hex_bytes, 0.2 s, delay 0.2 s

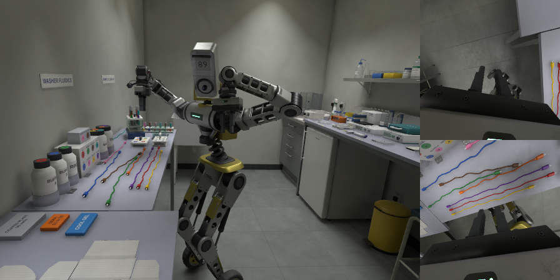R -374 184 1440, 2 99 -15, 11 14 98, 23. L 72 194 965, 2 97 -23, -92 11 37, 24. Base. Camera 489, 1 24 97, 100 -3 0

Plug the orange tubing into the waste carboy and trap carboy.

9D19468AA854821978CA786180A9BC85085670BC7D800800800
